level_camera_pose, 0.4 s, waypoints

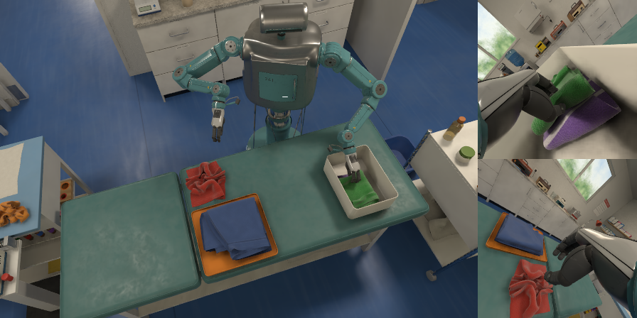R -182 1270 957, -6 95 -29, -21 -30 -93, 40, tips 15 20 124, 21 74 125, 4 75 125. L 479 1497 820, 9 94 -33, -26 35 90, 7, tips 16 -40 121, 21 -61 123, 4 -63 123. Base. Camera 2253, -6 84 54, 100 7 0
R454818489494595471479470407040t500500500i500500500m500500500 L620874455509594467474535590007t500500500i500500500m500500500 B500500500

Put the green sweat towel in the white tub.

L620874455510593464474537589000t502481492i499518495m500508498
